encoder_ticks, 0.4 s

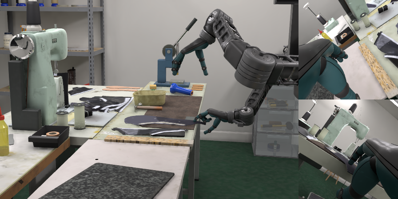R joints 30 67 -85 123 -55 -65 117, 474 -247 -13, 73 1 -68, 68 1 73, 40, tips 15 10 124, 15 87 125, 6 44 75, -10 40 66. L joints 92 46 -67 118 68 -98 66, 504 139 310, 0 0 -100, -100 0 0, 96, tips 15 12 123, 21 -106 124, 4 -106 125, -13 -107 122. Torso joints 229. Base. Camera 380 1793 560, 17 -96 -21, -99 -17 1
2395,2814,1086,3443,1423,1303,3376,40,15,10,124,15,87,125,6,44,75,-10,40,66,3100,2572,1280,3393,2819,938,2799,96,15,12,123,21,-106,124,4,-106,125,-13,-107,122,229,0,0,2048

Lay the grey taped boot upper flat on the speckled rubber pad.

2393,2815,1089,3445,1409,1297,3378,35,15,15,124,15,86,125,6,44,75,-10,41,66,3101,2572,1280,3393,2819,937,2799,96,15,12,123,21,-106,124,4,-106,125,-13,-107,122,229,0,0,2048
